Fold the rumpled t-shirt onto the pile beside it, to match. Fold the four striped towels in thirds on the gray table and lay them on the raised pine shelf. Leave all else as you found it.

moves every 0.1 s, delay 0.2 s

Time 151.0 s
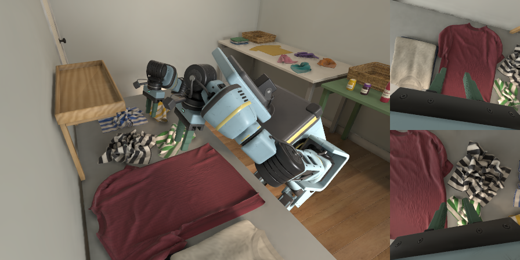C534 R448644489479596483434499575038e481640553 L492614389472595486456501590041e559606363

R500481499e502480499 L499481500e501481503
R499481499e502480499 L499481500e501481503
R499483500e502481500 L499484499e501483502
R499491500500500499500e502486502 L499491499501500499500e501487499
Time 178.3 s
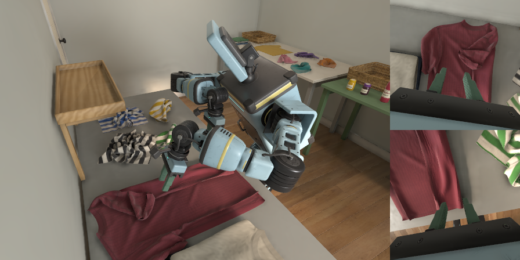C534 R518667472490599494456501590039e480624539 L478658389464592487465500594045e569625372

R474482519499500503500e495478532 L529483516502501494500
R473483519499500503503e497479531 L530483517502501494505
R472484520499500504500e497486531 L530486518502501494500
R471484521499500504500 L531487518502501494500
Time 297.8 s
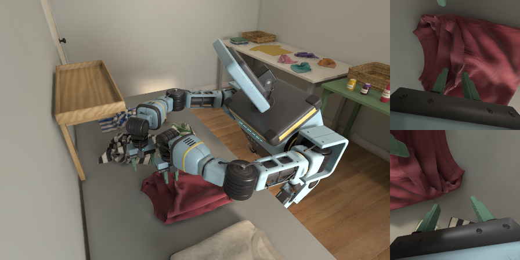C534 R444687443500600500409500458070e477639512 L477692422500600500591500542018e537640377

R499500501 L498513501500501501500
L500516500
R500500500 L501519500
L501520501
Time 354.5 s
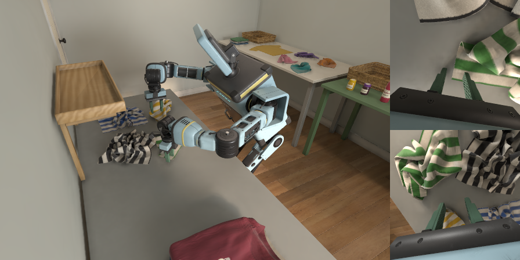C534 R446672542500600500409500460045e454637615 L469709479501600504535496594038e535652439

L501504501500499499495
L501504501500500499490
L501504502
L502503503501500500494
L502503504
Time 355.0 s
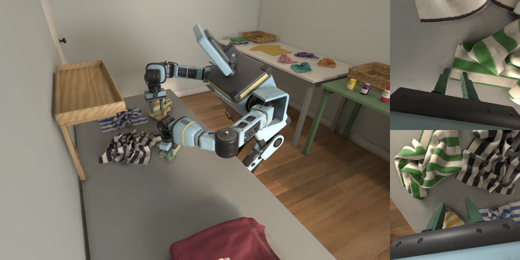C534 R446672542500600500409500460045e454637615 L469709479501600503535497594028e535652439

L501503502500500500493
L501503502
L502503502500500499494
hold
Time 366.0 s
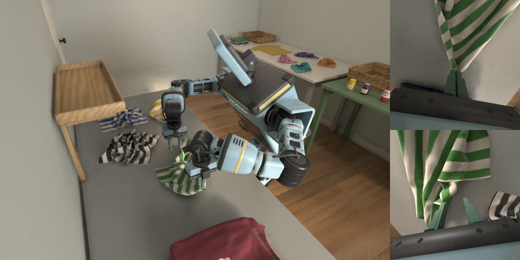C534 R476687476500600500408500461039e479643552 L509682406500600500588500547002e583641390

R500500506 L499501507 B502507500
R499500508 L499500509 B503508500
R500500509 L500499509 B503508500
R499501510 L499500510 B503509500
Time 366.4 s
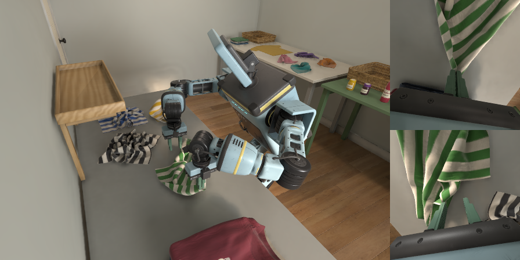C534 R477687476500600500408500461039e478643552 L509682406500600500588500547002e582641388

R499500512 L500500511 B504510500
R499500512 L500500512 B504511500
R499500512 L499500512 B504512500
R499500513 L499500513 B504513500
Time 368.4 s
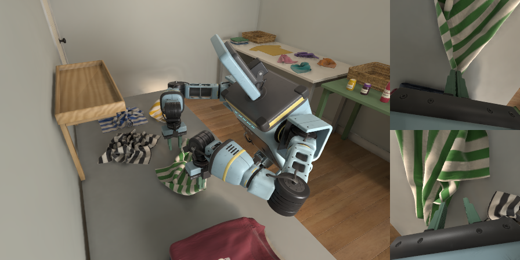C534 R476688476500600500408500462039e475645552 L509682406500600500588500547002e570640361

R499500515 L499500516 B506515500
R498500515 L499500515e491496506 B505514500
R498500514 L499500514e493494505 B505514500
R499500514 L500500514e493496505 B505513500
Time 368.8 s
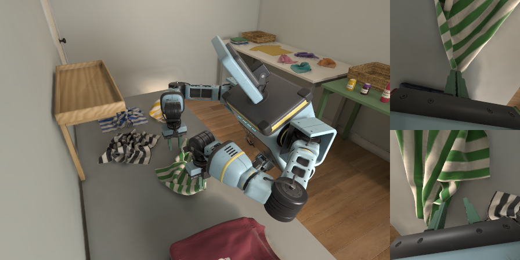C534 R476687476500600500408500462039e476646551 L509682406500600500588500547002e567639357

R499500513 L499500513e492501505 B504512500
R499501512e502499512 L499501512e491501505 B504511500
R499499512 L500499512 B504511500
R500498511 L499498511 B504510499
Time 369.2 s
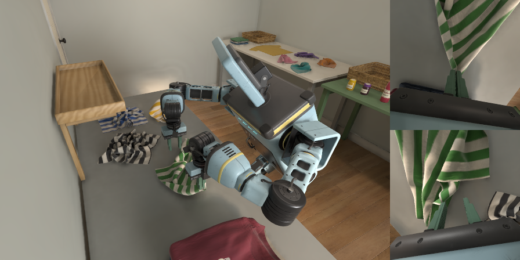C534 R476688476500600500408500462039e477646551 L509683406500600500588500547002e564639353

R500501510 L499501509 B503509499
R499500509 L499500509 B503508500
R499500508 L500500508 B503508501
R500500506 L500500507 B502507500
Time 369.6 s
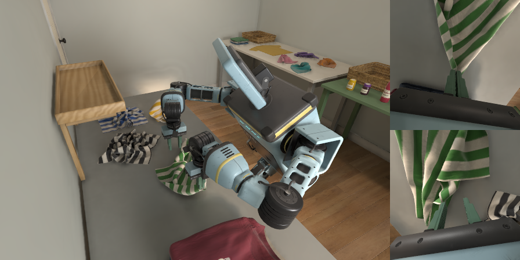C534 R476687477500600500408500462039e478646552 L509682406500600500588500547002e561639351

R500500505 L500500505 B502505500
R500500505 L500500505 B501504500
R499500504 L499500504 B501503500
R500500502 L500500502
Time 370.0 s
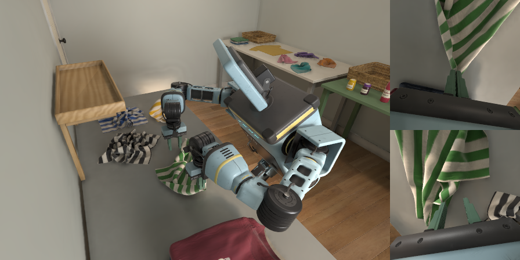C534 R476687476500600500408500462039e479646551 L509682406500600500588500547002e560638350

B501501500
hold
hold
hold
hold
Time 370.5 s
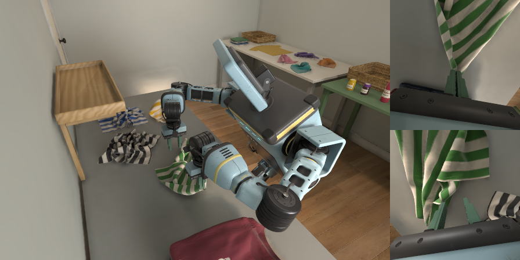C534 R476687476500600500408500462039e479646551 L509682406500600500588500547002e559638349

R497501497
R484506483
R470512469500499499500
R465515463
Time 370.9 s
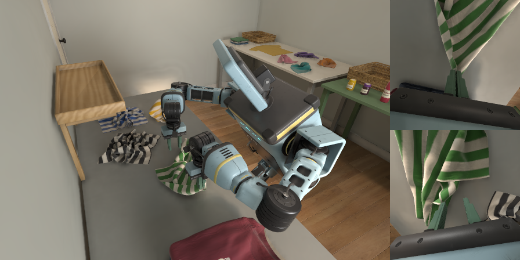C534 R475688475500600500408500462039e478646548 L509682406500600500588500547002e560638349

R467515465501499499500
R472515471
R477515476e499503471
R483515483500499500500e500503479
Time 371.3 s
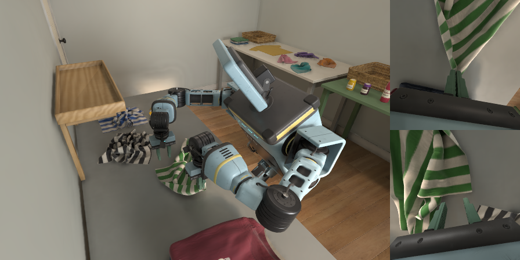C534 R461694460502600501408503460039e476649532 L509682406500600500588500547002e559638349

R489515489500499499500e501506487
R495517495e501507495
R498518498
R500519500
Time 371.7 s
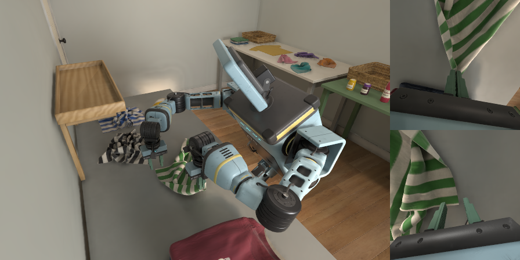C534 R455700454504600502409504460039e477652525 L509682406500600500588500547002e560638349

R500518500
R500514500
R500510500
R500506500
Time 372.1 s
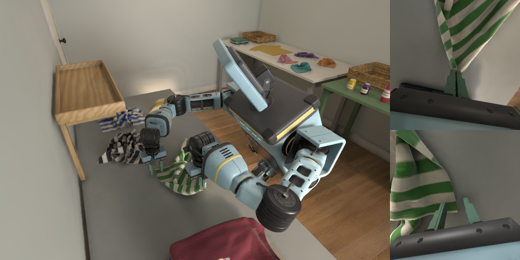C534 R455708453503600502409504460039e477655525 L509682406500600500588500547002e560638349

R500506500500500500494
hold
R501506500
hold
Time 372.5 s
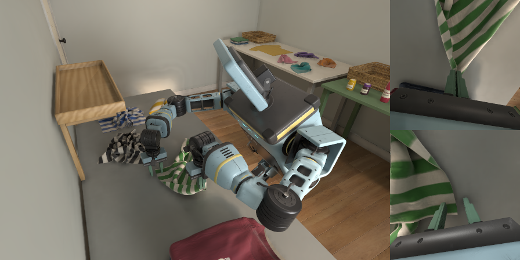C534 R455708453502600501409503460033e477655526 L509682406500600500588500547002e560638349

R500506500500500499494
R501506501
R501506501500500500495
R502506501
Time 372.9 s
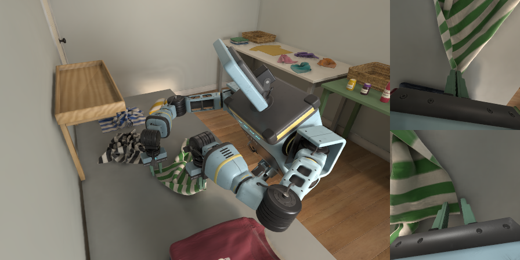C534 R455708453503600501409504460027e477655526 L509682406500600500588500547002e560638349

R502506501500500500490
R502506502
R502506502501500500495
R503506502
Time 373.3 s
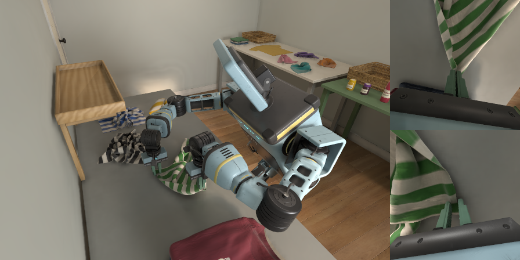C534 R455708453503600501409503460014e477655526 L509682406500600500588500547002e560638349

R503506502500500500494
R503506502
R502507502500500499495
R502507502501500499495
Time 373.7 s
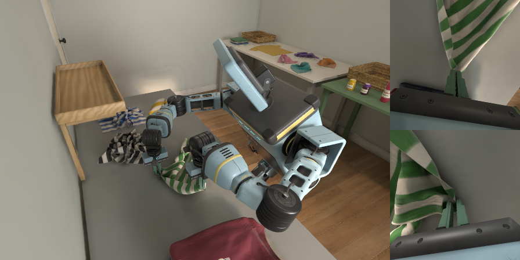C534 R456708454502600501409503459009e477655527 L509682406500600500588500547002e560638349

hold
hold
hold
hold
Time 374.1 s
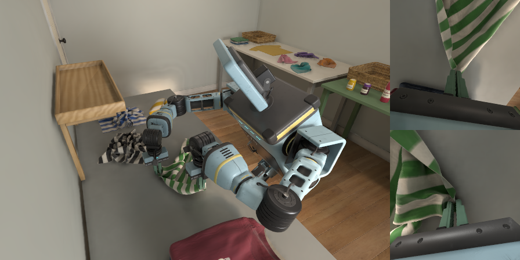C534 R456708454503600501409503460008e477655527 L509682406500600500588500547002e560638349

hold
hold
hold
R502507501500500499510
R502505501
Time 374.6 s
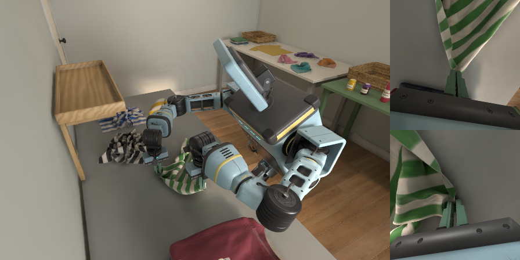C534 R456708454503600501409503460008e477655527 L509682406500600500588500547002e560638349

R501504501
R500501501501500500497
R500499501501500500506
R500495501500500501500
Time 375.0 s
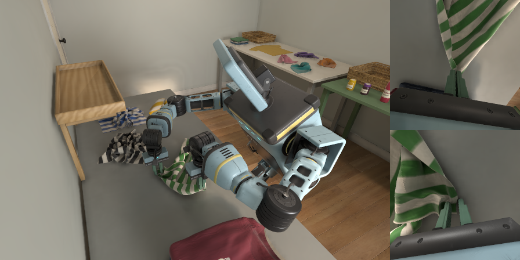C534 R457708454503600501409503459017e477656527 L509682406500600500588500547002e560638349

R500492500499500501511
R499489500499500501500
R499487500499500501507
R499485499500500502500
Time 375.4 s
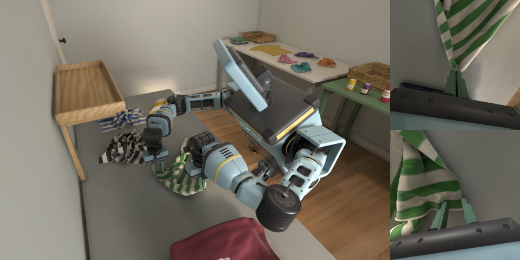C534 R457705454502600501409502459031e477654527 L509682406500600500588500547002e560638349

R499485499
R500490499500500501500
R500497500
hold
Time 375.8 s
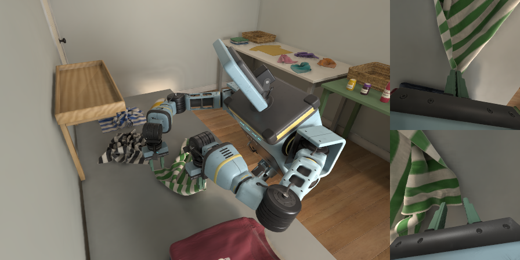C534 R456700454500600500409500459038e476652527 L509682406500600500588500547002e560638349

hold
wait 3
R498506499
R497511497
R497513497e500502496
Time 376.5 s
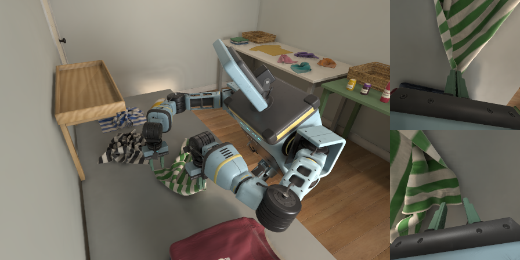C534 R456700454500600500409500459038e476652527 L509682406500600500588500547002e560638349

R498511498
R499510499
R500511499
R500509500
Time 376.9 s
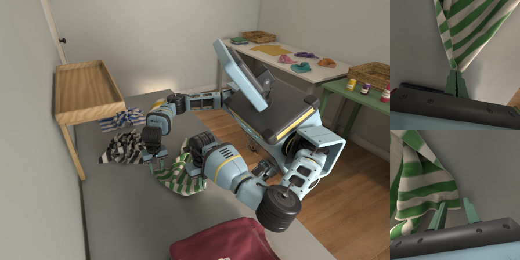C534 R455705453500600500409500459038e477654526 L509682406500600500588500547002e560638349

R500507500
hold
R500502500
R500502500500500500495
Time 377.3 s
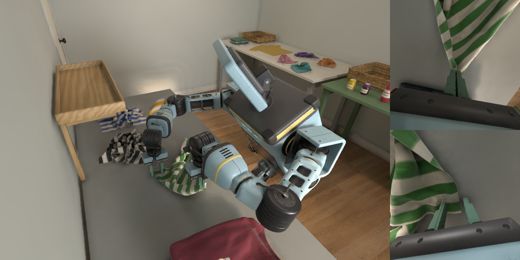C534 R455708453500600500409500459038e477655526 L509682406500600500588500547002e559638349

hold
hold
hold
R500502500499500500495
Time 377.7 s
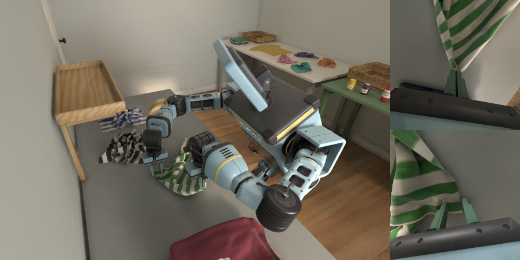C534 R455708453500600500409500459033e477655526 L509682406500600500588500547002e559638349

hold
R501502501500500500490
R502502501500500500490
R502502501500500500497
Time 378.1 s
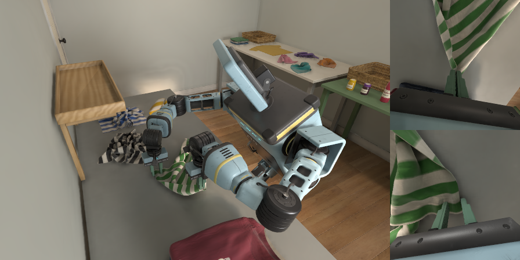C534 R455708453500600500409500459021e477655526 L509682406500600500588500547002e560638349

R502502501
R502502501500500500494
R502502502
R502502502500500500497
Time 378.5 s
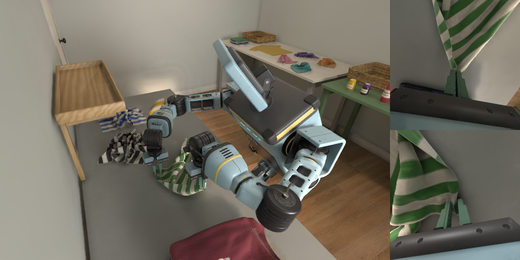C534 R456708453500600500409500459009e477655527 L509682406500600500588500547002e560638349

R502502501
R502502501500500500505
hold
R501502500500500500495
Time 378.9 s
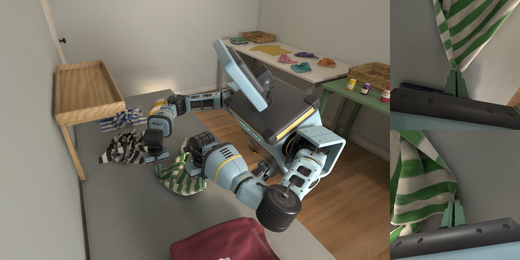C534 R457708453500600500409500459003e477655528 L509682406500600500588500547002e560638349

hold
hold
hold
hold
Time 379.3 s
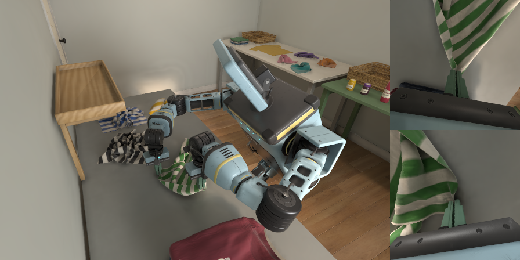C534 R457708454500600500409500459002e477655528 L509682406500600500588500547002e559638349

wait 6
R502492502500500502500 L496499496499501502500
R504481504499500503500 L492497493498502503500
R504474504498500504500 L491494492498503504500
R504473505498500504500 L492492492498503504500
R504472504498500505500 L492491492498502505500
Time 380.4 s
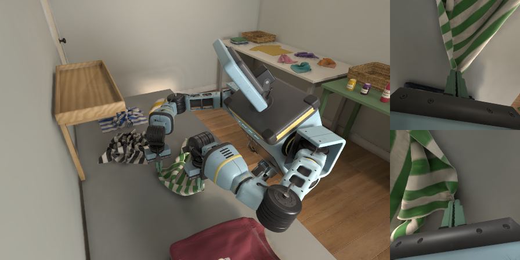C534 R458702455496600498409496459002e476653531 L506681404496600498589504544002e560638349

R503471504498500504500e500483508 L492490492498502505500
R503470503498500504500 L493489493498503504500
R503469503498500504500 L494487494498502504500
R503469504498500506500 L495486494497501506500
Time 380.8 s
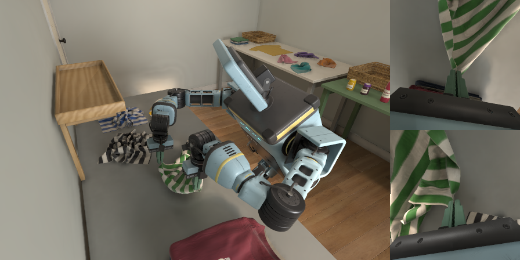C534 R460689456489599495409488460002e476646534 L503677400489599496590512541002e561636348

R503467503497500507500 L495484494496501508500
R503466503497500508500 L495481494496500508500
R502465503497500508500 L495478494497500508500
R502464503496500508500e502481506 L495475494497500508500
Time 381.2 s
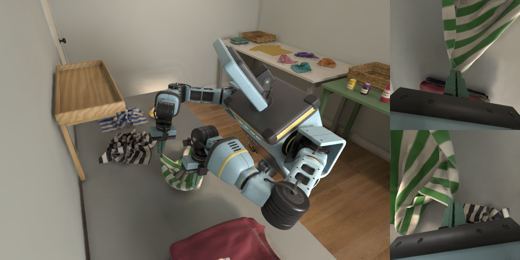C534 R461675458480597491411478460002e477640537 L501670398480597491589522539002e563632348

R502463502496500508500e504480506 L495473495496500508500e503493499
R502462503497500508500e504480505 L495470495496500508500e505484501
R503462503497500508500e504481504 L496469495496500508500e507481501
R503459502496500508500 L496464495497500508500e508480501
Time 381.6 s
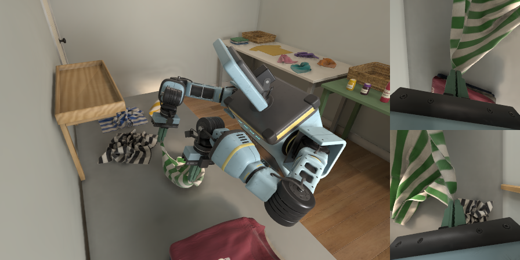C534 R462659459468594486414465462002e478632540 L499658395468594486586535538002e565628348

R502459502496500508500 L496463495497500508500
R502458503497500508500 L496460496497500508500
R502457503497500508500 L497458496496500508500
R502455502496500508500 L497456496496500508500
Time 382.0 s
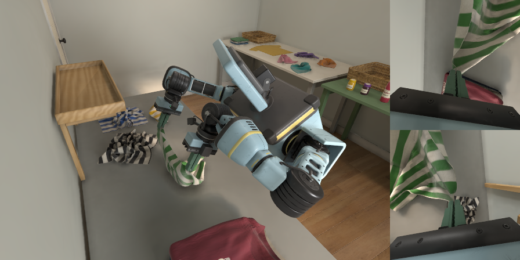C534 R464642460457589481419453464002e480624541 L497642393457589482581546536002e568620349

R502454502496500509500 L497454497496500509500
R502454502497500509500e509476499 L498453496496500509500e506479507
R502456501497500508500e510477499 L499454497497500508500e506479508
R501472501 L499471498498500505500e504487505
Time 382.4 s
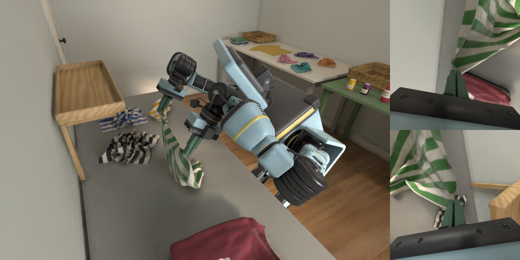C534 R465622462447581476426442467002e483615541 L496622391447581476575558533002e569611351

R500491501 L499490500
hold
hold
hold
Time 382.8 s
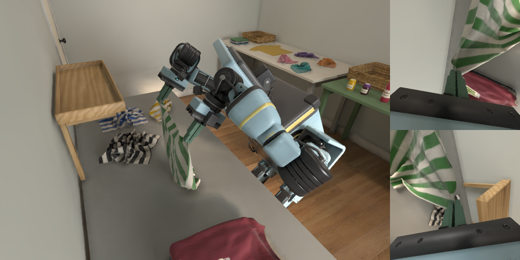C534 R465615462444579475428439468002e485611541 L496615391444579475572562532002e570608353

hold
hold
R500499500 L500499499
R500494500e497501496 L501494500e495502500
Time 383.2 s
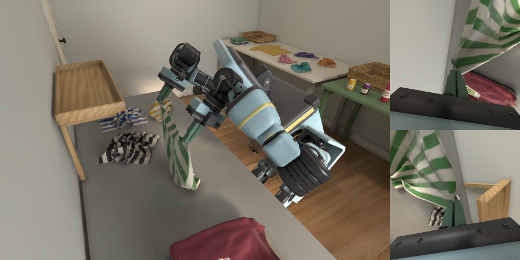C534 R465615462444579475428439468002e485611541 L496615391444579475572562532002e570608353

R501487500499500501500e496499493 L501488500e492500501
R501483500e497493493 L500483500e492494502
R501479500e499487494 L500478500e494489503
R501473500e500483493 L501473501499500501500e494485505
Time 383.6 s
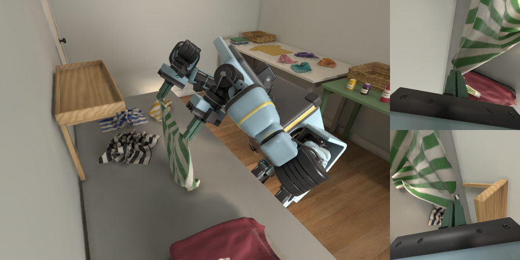C534 R465610462443578475428438468002e484610538 L497610391444579475572562532002e568607353

R501471500500501501500e501482492 L501472501e495483505
R500474500e502481495 L500474500e498482504
R500478500e502482497 L500477500e499483503
R500478501e502483498 L501478500e499483503
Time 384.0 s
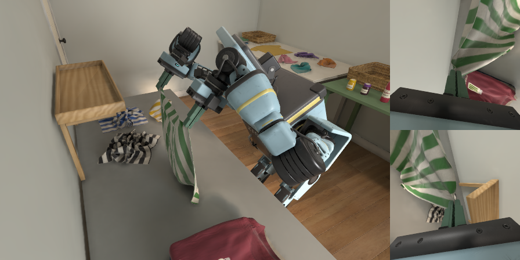C534 R466598462443578475428438469002e485602536 L497598391443578475572562531002e566600355

R501479500e502482499 L501479500500500501500e501483502
R501479500e503481500 L501479501e502482502
R501477500500500501500e504481500 L501477500e501481503
R501478500e504481500 L500478500e502481504
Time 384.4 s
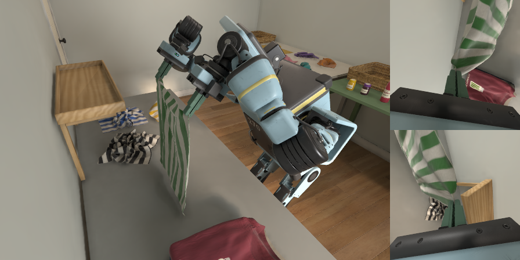C534 R466589462443578475428438469002e486594535 L497589391443578475571563531002e566592357

R501481500e504483500 L500481501e502482503
R500480500e505482501 L500480501e503481503
R501476500499500501500e507478502 L501476501500500501500e505478504
R501477501e508479502 L501477500e505479504
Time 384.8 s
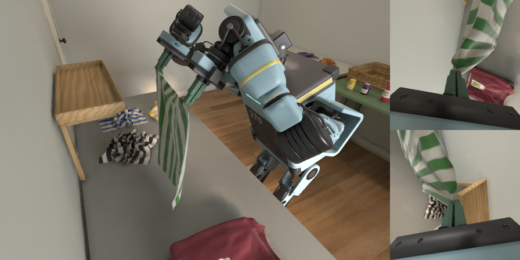C534 R466579462442578475429437469002e488585535 L498579392442578475571563531002e567584358

R501477501e509479501 L501478500e506480506
R500478500e510479500 L500478500e507480507
R499482499e511481500 L499481500e507482508
R498487499500500499500e512485500 L498487499e508485508
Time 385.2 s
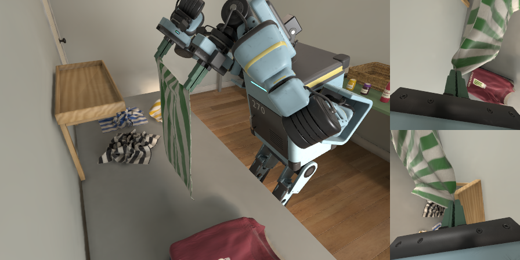C534 R467569463442577475429436469002e492576535 L498569392442577475571563531002e569575361

R497492499e512488501 L497492499500500499500e509489508
R496499498501500499500e508496499 L496499498e504496507
R496505498501500498500e501504496 L496505498501500499500e498505504
R497505499 L497505498
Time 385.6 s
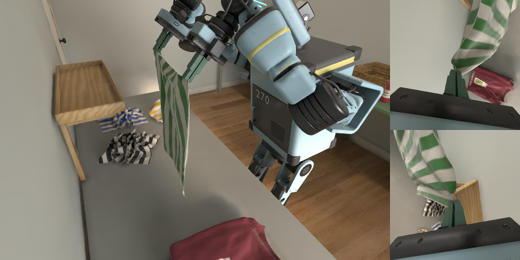C534 R466565462443578475429437469002e496571535 L497565391443578475571563531002e572570364

L500499500500500500500
hold
hold
hold
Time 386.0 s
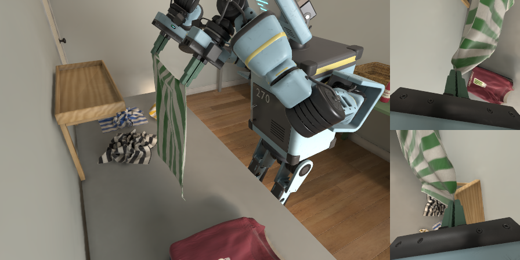C534 R465567462444579475428439468002e496573534 L496567391444579475572561532002e571572364

hold
hold
L500498500
hold
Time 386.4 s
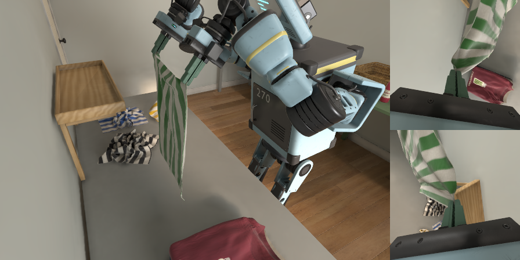C534 R465567462444579475428439468002e496573534 L496567391444579475572561532002e571572364

R501498500
hold
hold
hold
